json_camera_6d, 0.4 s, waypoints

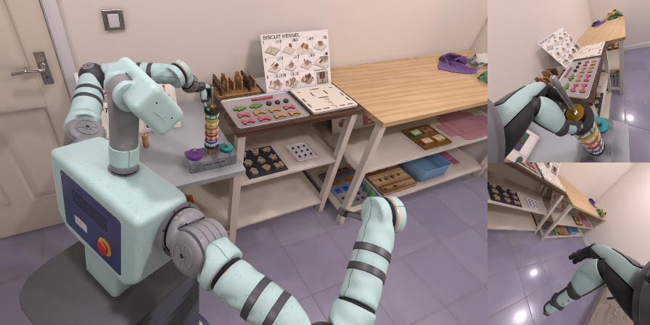R 328 190 851, -8 75 65, 62 -47 62, 81, tips 13 -10 103, 18 89 104, 3 90 105. L -127 -219 1233, 28 78 55, -33 62 -71, 18, tips 13 -18 105, 13 -60 106, 5 -37 62. Base. Camera 942, 8 -75 -65
{"right": {"position": [0.328, 0.190, 0.851], "rotation": [-0.778, -0.458, 0.431, 0.624, -0.475, 0.621], "gripper": 0.081, "thumb": [0.013, -0.010, 0.103], "index": [0.018, 0.089, 0.104], "middle": [0.003, 0.090, 0.105]}, "left": {"position": [-0.127, -0.219, 1.233], "rotation": [0.900, -0.013, -0.436, -0.335, 0.620, -0.710], "gripper": 0.018, "thumb": [0.013, -0.018, 0.105], "index": [0.013, -0.060, 0.106], "middle": [0.005, -0.037, 0.062]}, "base": [0.000, 0.000, 0.000]}

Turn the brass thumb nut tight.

{"right": {"position": [0.327, 0.190, 0.851], "rotation": [-0.778, -0.457, 0.432, 0.624, -0.475, 0.620], "gripper": 0.081, "thumb": [0.013, -0.010, 0.103], "index": [0.018, 0.089, 0.104], "middle": [0.003, 0.090, 0.105]}, "left": {"position": [-0.128, -0.219, 1.236], "rotation": [0.478, 0.284, -0.831, -0.869, 0.291, -0.400], "gripper": 0.000, "thumb": [0.013, -0.027, 0.103], "index": [0.014, -0.049, 0.103], "middle": [0.005, -0.037, 0.058]}, "base": [0.000, 0.000, 0.000]}
